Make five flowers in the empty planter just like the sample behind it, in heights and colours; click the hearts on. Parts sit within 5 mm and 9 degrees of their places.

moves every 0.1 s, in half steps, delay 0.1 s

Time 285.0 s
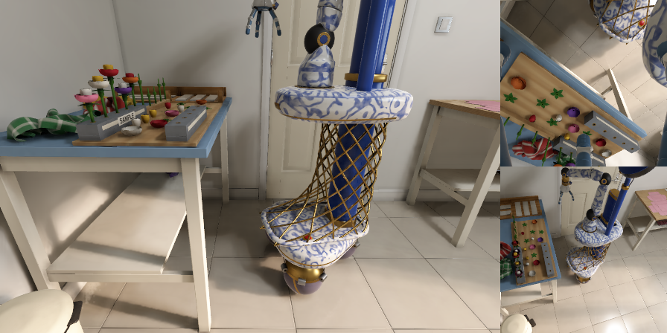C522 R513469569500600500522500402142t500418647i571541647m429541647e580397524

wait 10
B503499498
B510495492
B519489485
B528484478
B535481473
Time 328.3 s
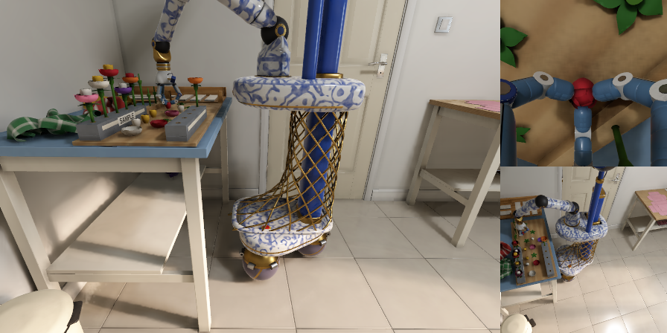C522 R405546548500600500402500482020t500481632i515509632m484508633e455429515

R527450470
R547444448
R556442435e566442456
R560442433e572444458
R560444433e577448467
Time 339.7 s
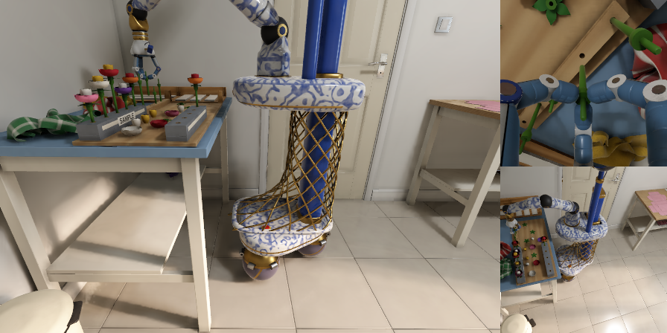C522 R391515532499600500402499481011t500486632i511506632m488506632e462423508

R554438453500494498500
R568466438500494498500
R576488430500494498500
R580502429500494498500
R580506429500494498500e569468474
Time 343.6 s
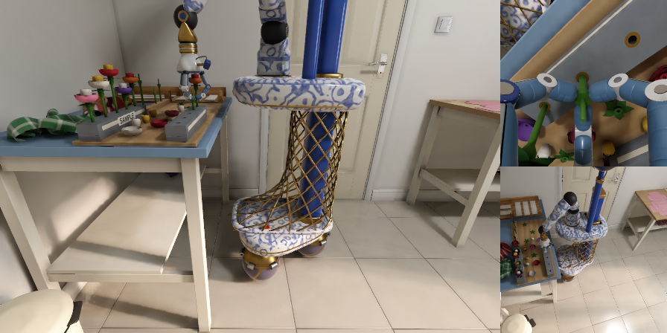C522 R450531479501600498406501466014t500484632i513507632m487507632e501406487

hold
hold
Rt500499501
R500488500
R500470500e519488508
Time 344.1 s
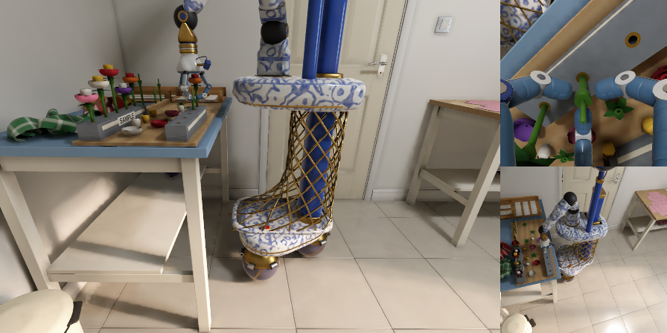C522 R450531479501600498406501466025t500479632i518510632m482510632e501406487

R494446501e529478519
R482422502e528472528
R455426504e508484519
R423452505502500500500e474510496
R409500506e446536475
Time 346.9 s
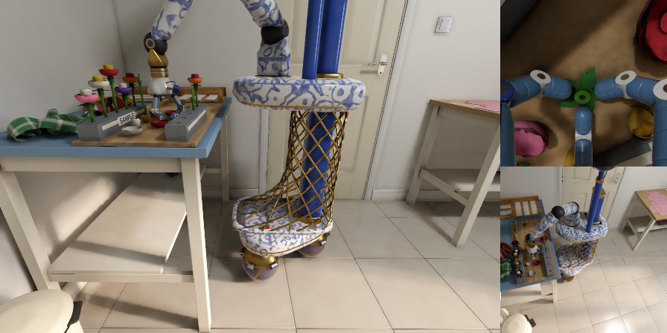C522 R423550481500600500406500465026t500479633i518510632m482510632e479428480

Rt500506500i496498501m504498501
hold
Ri496498500m504498500
Rt500504500i495497500m505497500
Rt500504500i495497500m505497500
Rt500504500m505497500
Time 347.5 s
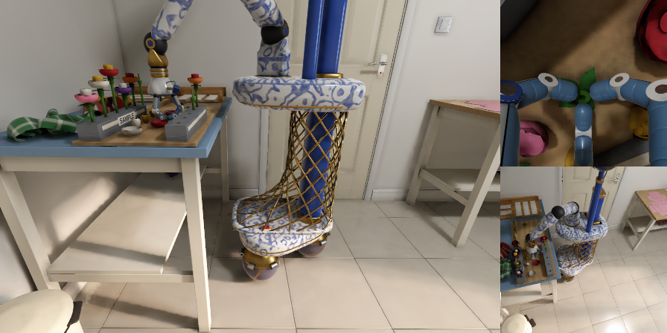C522 R423550481500600500406500465013t500486633i513507633m487507633e479428480

Rt500500499i495497500m501500500
Rt500499499i495497499
Rt500502498i497499498m504498497
Rt500505498i496498496m507496496
R502492502
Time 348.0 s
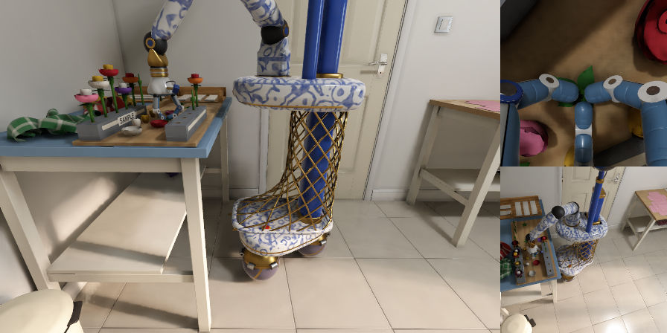C522 R423550481500600500406500465009t500486633i509505633m488507634e479428480

R502474500t500504498m506496496
R506450499500496500500
R514426499500488500500m506495495
R520410500500482500500e549442518
R526404500502478500500t500504497
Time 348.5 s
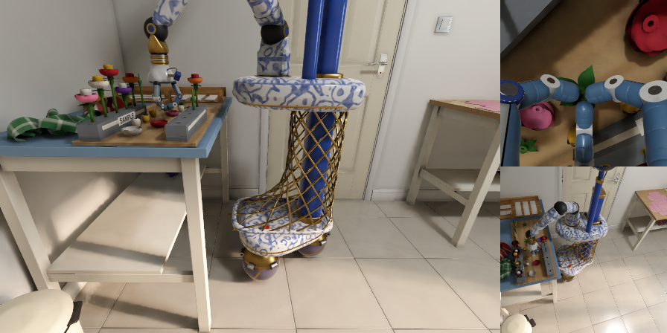C522 R424540480500600499408500462009t500487633i510505633m488508634e484421483

R532406499502476500500m506494495
R538408497500476500500
R552418499500476498500
R570432498502476498500
R572452498502480498500e561458537
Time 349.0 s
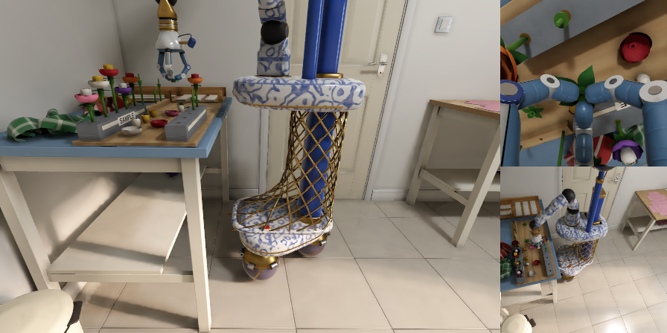C522 R436513480499600499419499441009t500486633i510505633m488507634e499404493

R562472497
R542492498502496498500
R518508498
R504512498
hold
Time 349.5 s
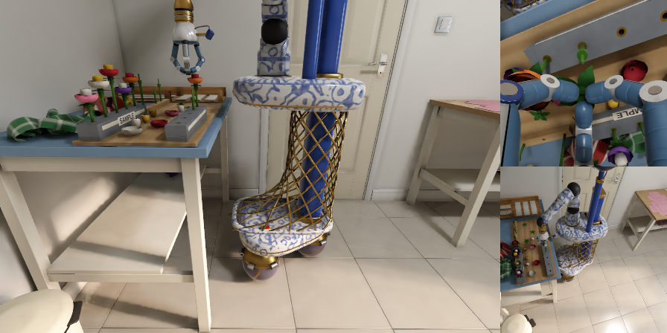C522 R448509480500600500424500435009t500486633i510505633m488507634e510397499

hold
R500500502
hold
R502510498
R506524497504500500500
R510536497506500501500
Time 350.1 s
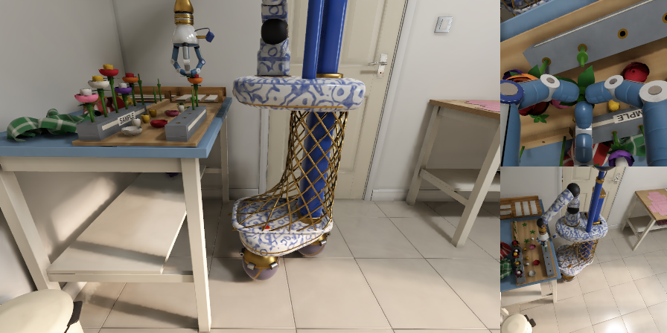C522 R448512479500600500424500435009t500486633i510505633m488507634e509397498

R512540495506500501500
R508536497504500500500i496499498m506494495
R504530500502500500500
R502530500
R500534500
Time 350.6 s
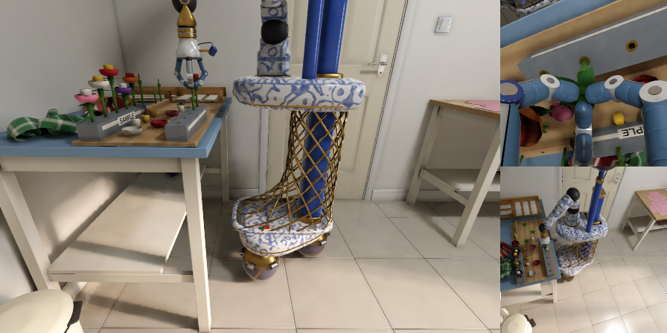C522 R450521479500600505424503435009t500486633i509505633m488507634e507402492

R500532500
R500522502
R500510500
hold
hold
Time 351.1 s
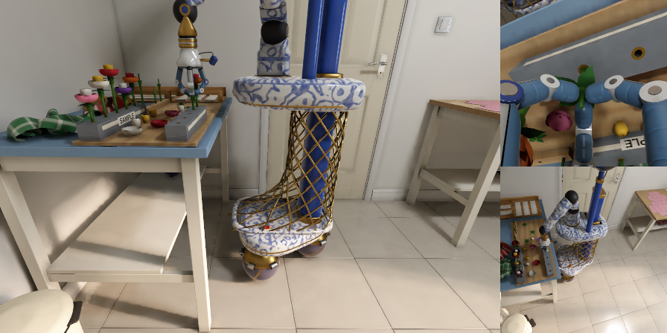C522 R450527479500600505424503435009t500486633i509505633m488507634e504405489

Rt500503498i498499498m504495496
Rt500501500i499500500m502498499
Rt500499500i501500500m499500500
Rt500498500i501501500m499501500
Rt500497500i502501500m498501500
Rt500497500i504503500m497502500
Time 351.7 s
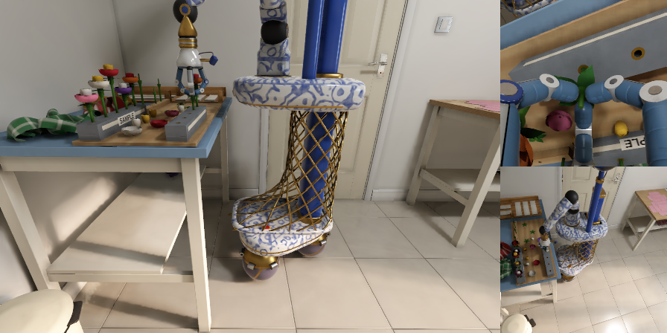C522 R450527479500600504424503435010t500485633i510505633m488507634e504405489

Rt500492499i509505500m493504499
Rt500487501i513508500m489506499
Rt500485502i515509502m486508501
Rt500486506i516510508m484509508
Rt500489508i513507509m488507509
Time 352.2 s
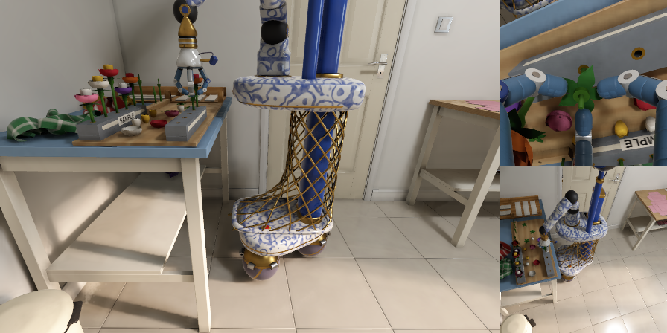C522 R450527479500600504424503435032t500474633i520511633m480512633e504405489

Rt500493506m492505507
Rt500493504m493505505
Rt500493502m493505505
Rt500497499m494505504
Rt500501499m500501500
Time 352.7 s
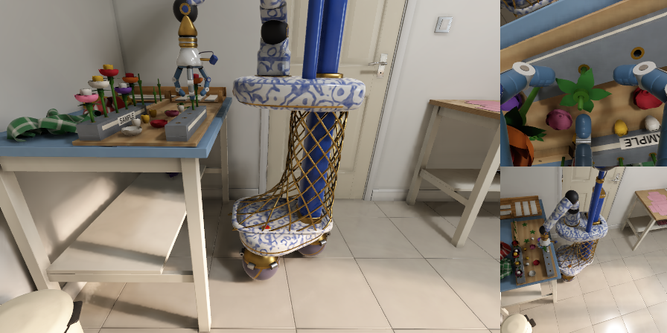C522 R450527479500600505424503435064t500460641i535520642m465520642e504405489

Rt500502500m502499498
Rm502498498
Rt500499502
Rt500499501
hold
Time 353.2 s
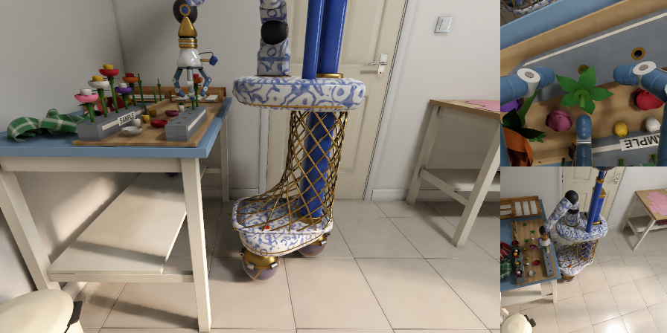C522 R450527479500600504424503435064t500461641i535520642m465520642e504405489

hold
hold
hold
R500496500
R500480500
R500458502e523484516
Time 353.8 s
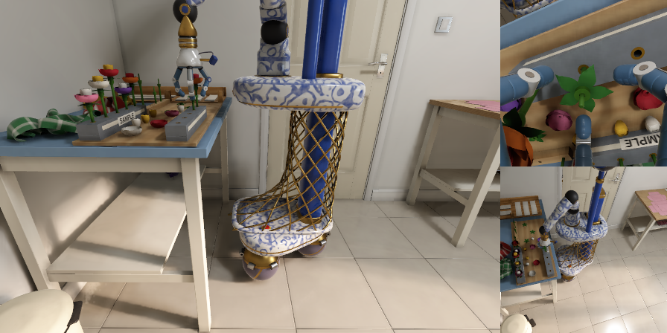C522 R450527479500600504424503435064t500460642i535520642m465520642e504405489

R500430502500496500500e533472531
R499408506500490500500e536462549
R496402526500482500500
R492414549500476500500
R487444577498472498500
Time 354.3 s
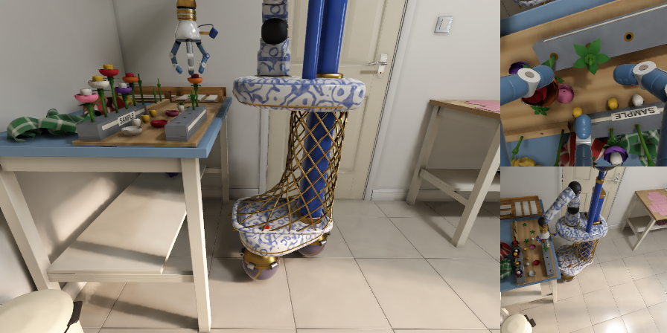C522 R450505483499600503431501428064t500460642i535520642m465520642e512396501

R483474599498470498500
R481500607500468498500
R483516607502468500500
R483538599500470500500
R486560587500470498500e455514482
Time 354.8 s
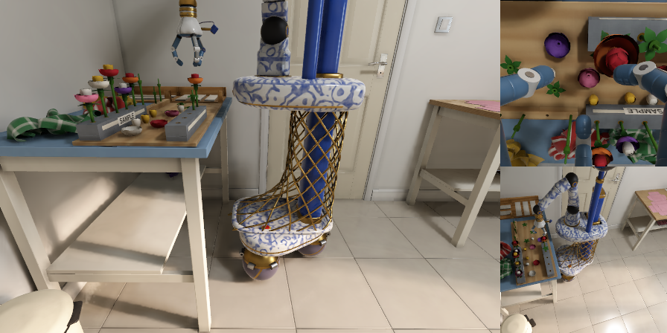C522 R445503509499600501454500411064t500460642i535520642m465520642e510390518

R489582561500470498500e439526465
R493598534500470500500e425534463
R499606516500474502500e418540469
R501602506500478502500
R502584502500486500500
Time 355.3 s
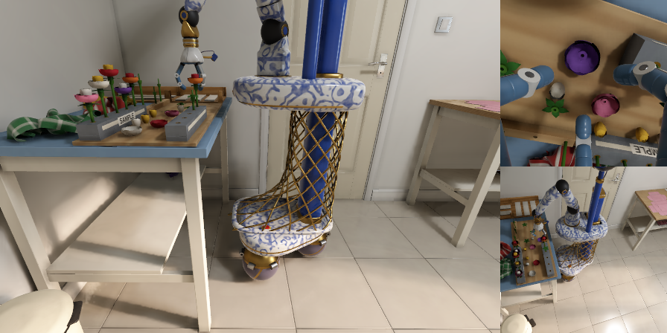C522 R443527520500600500479500402064t500460642i535520642m465520642e492398510

R500560500
R500530500
R502510500
hold
hold
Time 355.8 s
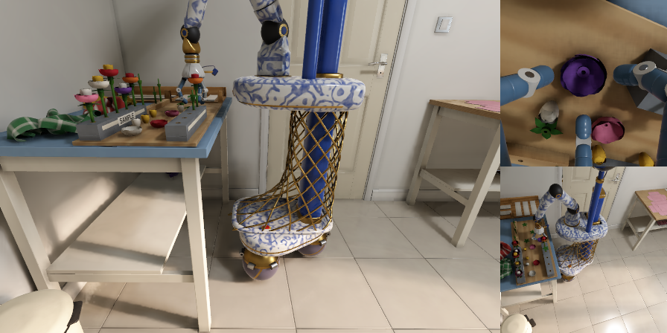C522 R444538521501600500484500401064t500460642i535520642m465520642e481404509

hold
hold
R500498498
R498498498
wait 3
R504514500
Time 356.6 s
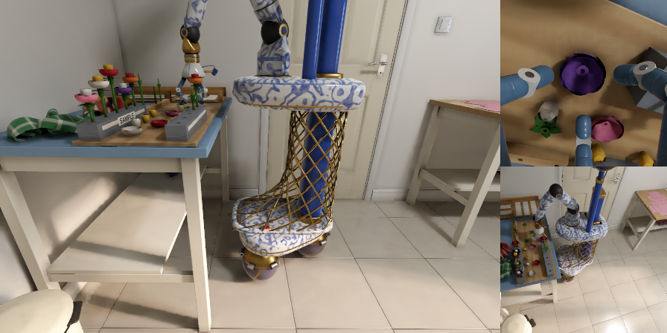C522 R443538520500600500483500401064t500460642i535520642m465520642e481404509

R506530503
R504538502
R502536502
R500524500
R500514500
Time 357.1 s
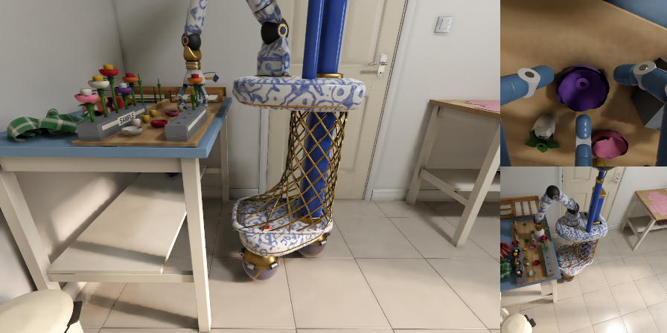C522 R444545520500600500484500401064t500460642i535520642m465520642e475408510

hold
hold
hold
R500500500t500504496i495498494m505498494
Rt500506494
Ri496498494m504498494
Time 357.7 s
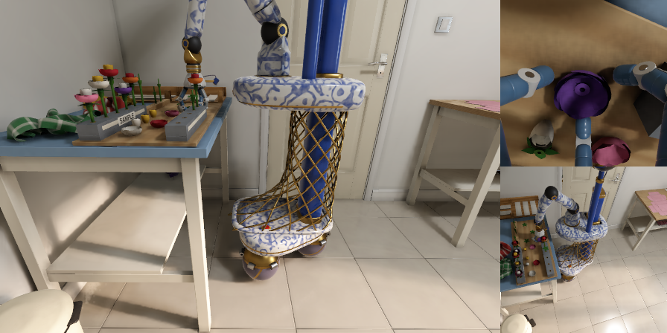C522 R444547520500600500483500401062t500461641i534519641m466519641e473409511

Rt500502497i496498495m504498495
Ri496498496m504497496
Rt500501499i496497498m504497498
Rt500502497i496498499m504497499
Rt500502500i499499499m501499499
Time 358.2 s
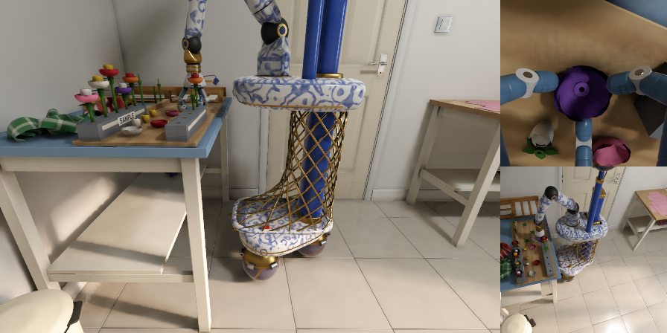C522 R444547520500600500483500401049t500465636i527516633m473516633e473409511

Rt500502502i496498498m504498498
hold
R500488500t500504499i494496497m506497498
R500470500t500505496
R500444500500504500500
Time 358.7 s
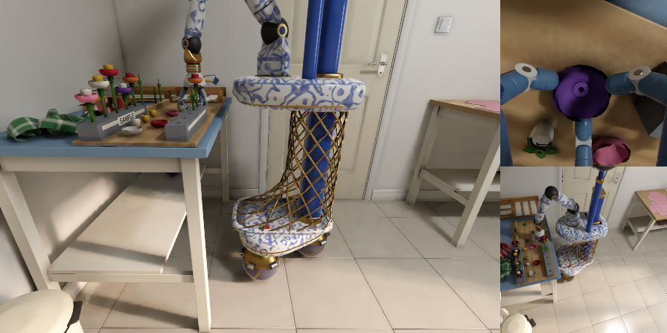C522 R444547520500600500483500401048t500465637i527516633m474515632e474409511

R500420500500510500500m504497499e571458486
R500402500500516500500t500504499e585454493
R500394500500526500500e588452506
R501396494500532500500
R500396480500534498500
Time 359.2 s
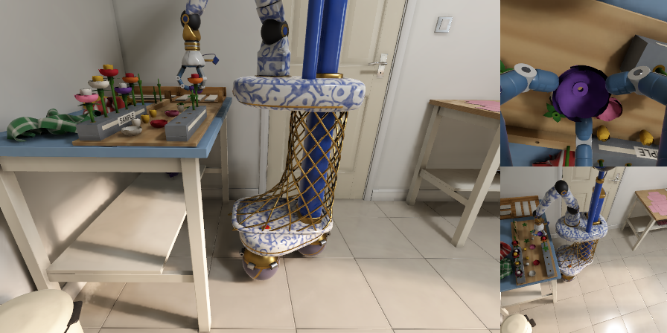C522 R444527520499600499474499403047t500466635i527515633m475515633e493397510

R502410458500534498500
R506432432502534498500
R508456408502536498500
R507478394500536500500e521508464
R507498392498532500500e513516445
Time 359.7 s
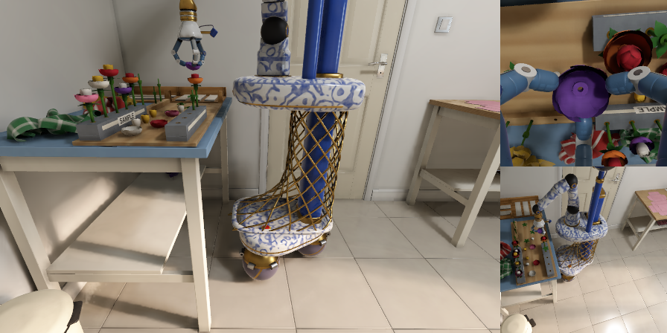C522 R445503507500600500442500418047t500466635i527515633m475515633e510391515

R509510392498530500500
R506524408498524500500
R506540436498514500500
R503542464498506500500
R501532486
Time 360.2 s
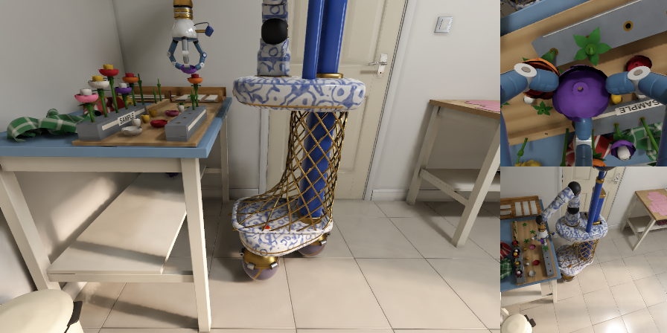C522 R447508482499600500424500434047t500466635i527515633m475515633e511397499

R500518498
hold
hold
R500500500
hold
R500498502498508500500
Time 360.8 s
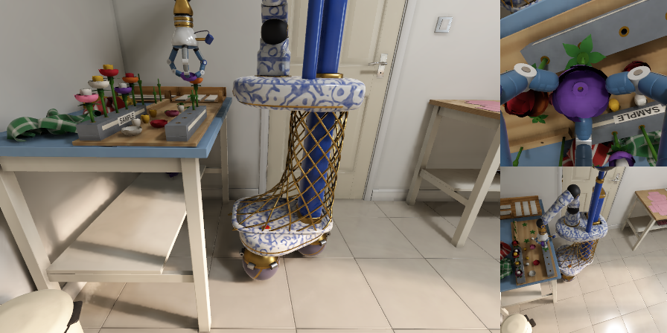C522 R447512480499600499424499435047t500466635i527515633m475515633e509399496

R500492502492520499500
R498490502488530499500
R498492504488534499500i494495497
R498494504488534499500
R497496506490530501500e505494510
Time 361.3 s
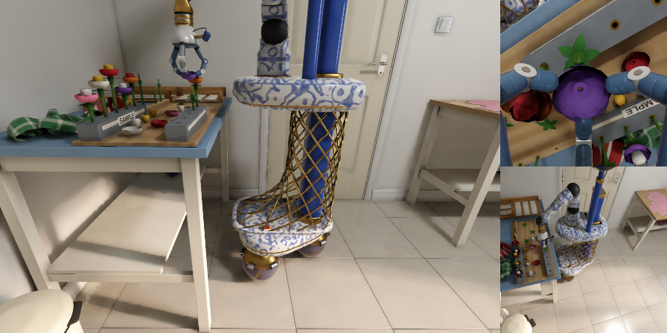C522 R447511480499600493413496451047t500466635i527515633m475515633e509397499

R497502506492520501500
R498510502
R498512502
R500506500500500500500
hold
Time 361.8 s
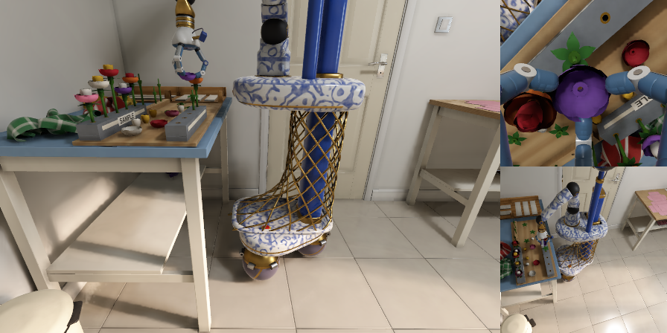C522 R446512481497599487406493466047t500466635i527515633m475515633e509397500

hold
hold
R506510497494500495500
R512520495489500493500
R513524493485500491500
R513522493485500491500t500505498m503497499
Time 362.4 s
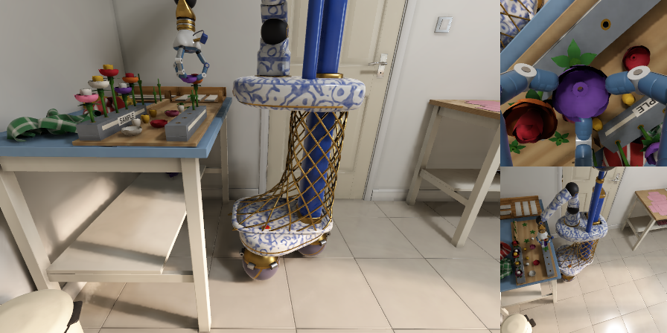C522 R447514480499599484406494466047t500466635i527515633m475515633e507397500

R508524497
R504524500496500498500
R502528500
R500528500
R498518500
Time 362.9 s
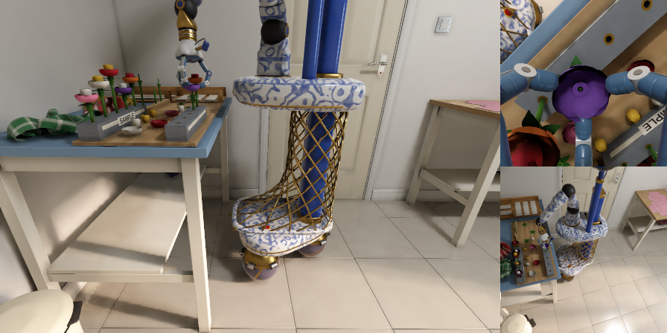C522 R450522479504597476406496466047t500466635i527515633m474515633e500400499

hold
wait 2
Rt500502500i497497499m501499500
Rt500500501i499500500m501500500
Rt500499501i501501500m499500500
Rt500499501i502501501m498501500
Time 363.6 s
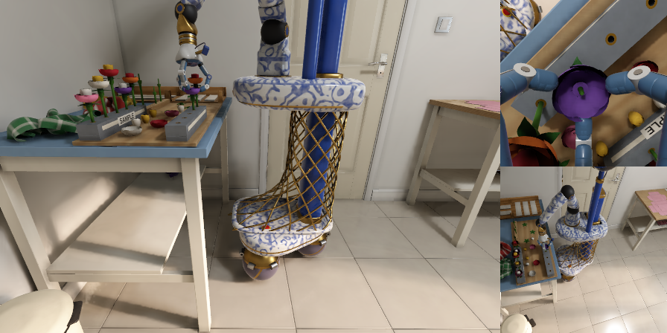C522 R450524479504597476406496467048t500465636i527515633m474515633e499401498

Rt500498503i502501502m497501501
Rt500496504i503502503m497501502
Rt500495505i505503507m494504507
Rt500498502
hold
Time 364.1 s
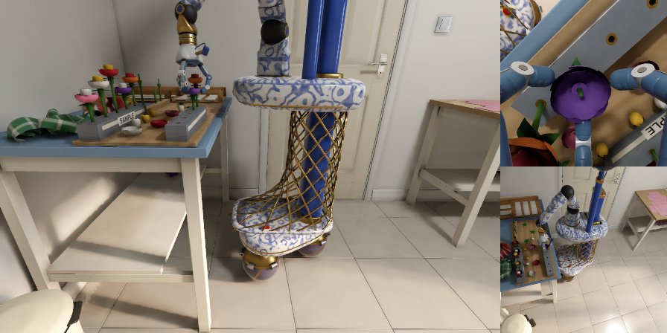C522 R450524479504597476406496467059t500460641i532518638m469518637e499401498

Ri500500501
Rt500501500
hold
R500490500
R500472500e520490506
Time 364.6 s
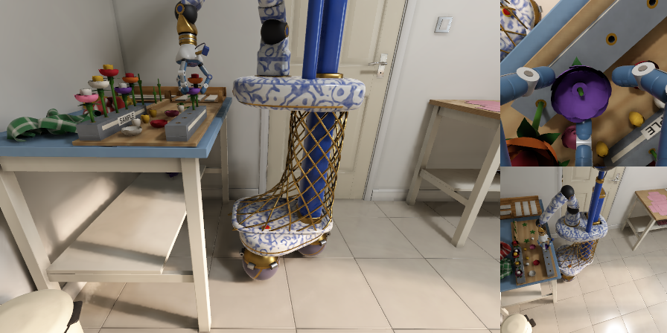C522 R450524479504597476406496467061t500462641i533519641m467520640e499401498

R497450508
R490430519502500500500
R481424536506502501500
R473428554508506501500
R464444569510508501500
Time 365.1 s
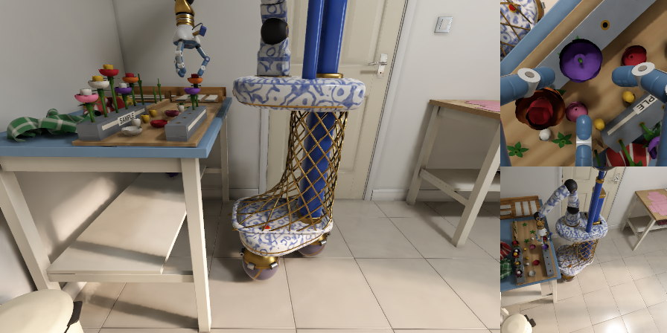C522 R447507485503598478405496468061t500462641i533519641m467520640e506395506

R459470583512508501500
R454498588512506501500e475510490
R454522586512506501500
R457544579514508501500
R464562573514508501500
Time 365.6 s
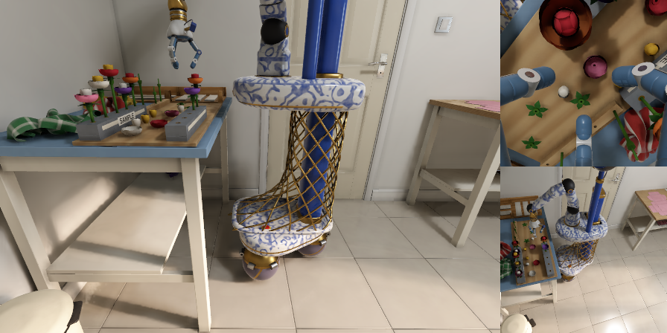C522 R435505507501599487404498474061t500462641i533519641m467520640e502395508

R471576560512508501500
R476586550512508501500
R478588542512508503500e434552472
R481588538510506503500e436554478
R485578533506504503500
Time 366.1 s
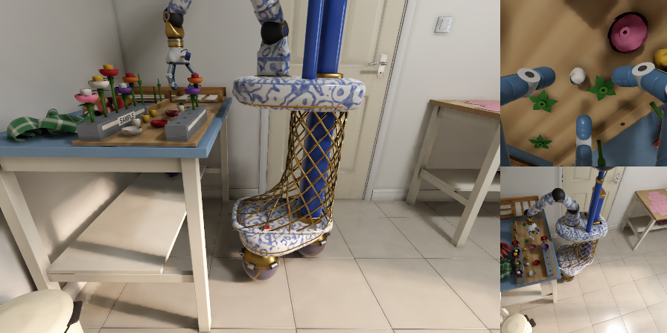C522 R428527522501600498402500481061t500462641i533519641m467520640e484407501

R488560525
R493538515
R497516506
hold
hold
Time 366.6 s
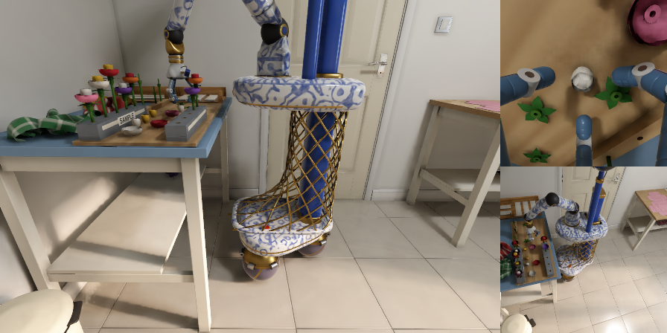C522 R426539527500600500402500482061t500462641i533519641m467520640e473415501

hold
R500504500t500504495i495498493m505497493
R500510500t500511492i491495492m510494493
R500514500t500511493i490495494m510494494
R500512500i491495497m509495497
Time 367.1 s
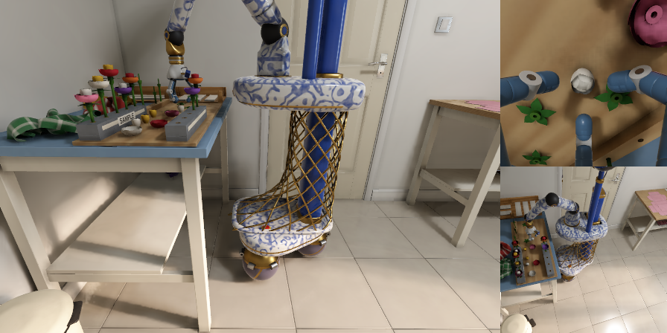C522 R426540527500600500402500482046t500469635i527516634m473516634e472416501

R500512500i495497499
R500514500t500502499i497498499
R500520500t500502500m501499500
R500524500t500501501
R500518500t500497501i492495496m507495496
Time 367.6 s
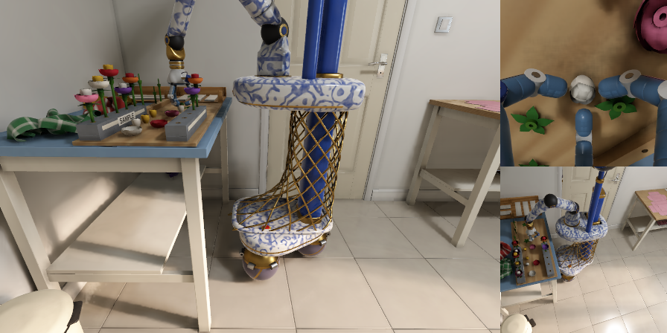C522 R426545526500600500402500482032t500475633i521512632m480512632e470418501

Rt500502499i499499500m500499500
Rt500503499i501500501m499500501
Rm497502502
Rt500503500i498499501m502500501
Rt500505500i496498500m504498500
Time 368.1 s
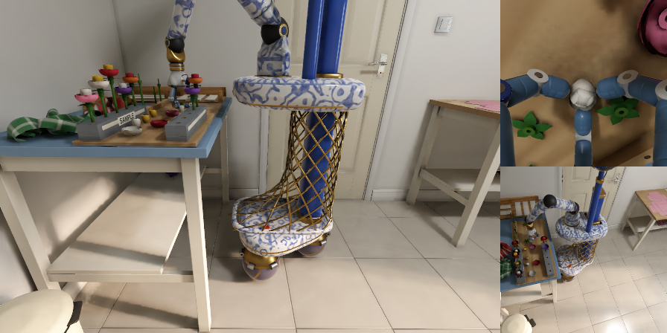C522 R426546526500600500402500482029t500477633i519511633m481511632e469419501

Rt500505500
Rt500505500i495498500m504497500
Rt500504500i496498500m504498500
Rt500500499i499499499m501499499
Rt500502497i496497496m505497496
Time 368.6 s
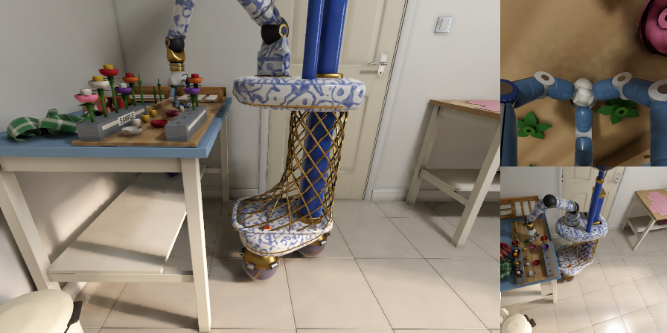C522 R426546527500600499402500482020t500482633i515509634m484509634e469419501

Rt500504496i493496494m507495494
R500496500t500506496i491496494m508495494
R502480498t500506497
R503460494
R509436485m507495495e548466482
